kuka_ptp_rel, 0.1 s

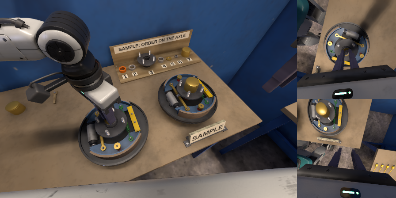R joints 122 79 -101 115 104 -105 21, 360 -380 238, 0 0 -100, 30 -96 0, 41. L joints 98 36 -92 123 96 -88 -135, 344 108 140, 0 0 -100, 67 74 0, 18. Torso joints 368. Base. Head -4 54. Camera 143 -5 507, 58 -4 -81, -7 -100 0

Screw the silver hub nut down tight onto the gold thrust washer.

R: PTP_REL {A1 -0.03, A2 -0.04, A3 -0.02, A4 -0.06, A5 -0.01, A6 0.02, A7 -0.02}
L: PTP_REL {A1 -0.01, A2 0.00, A3 -0.01, A4 -0.06, A5 0.00, A6 0.01, A7 -0.09}
L: GRIP(33.2)
